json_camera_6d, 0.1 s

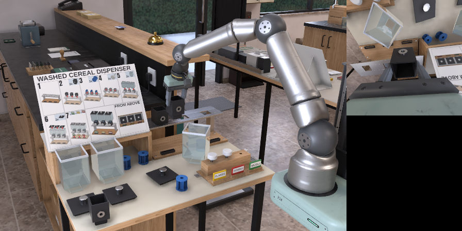R 9 -59 1579, -12 81 58, -90 16 -41, 57. Base. Camera 809, 0 -93 -38
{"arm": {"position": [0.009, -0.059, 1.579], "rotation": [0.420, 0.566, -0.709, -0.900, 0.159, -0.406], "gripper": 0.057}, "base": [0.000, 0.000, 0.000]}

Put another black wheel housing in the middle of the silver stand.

{"arm": {"position": [0.021, -0.078, 1.621], "rotation": [0.432, 0.568, -0.701, -0.894, 0.166, -0.416], "gripper": 0.047}, "base": [0.000, 0.000, 0.000]}
